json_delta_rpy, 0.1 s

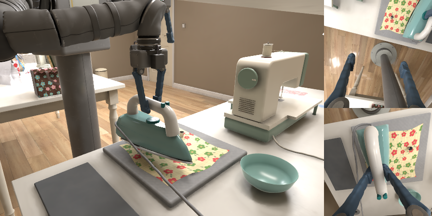R 500 -250 178, 0 0 -100, 45 89 0, 21. L 416 19 349, 0 0 -100, -40 -92 0, 124. Camera 754 -794 386, -35 87 -34, 93 37 -1

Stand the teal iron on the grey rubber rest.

{"right": {"grip": 0.00}}
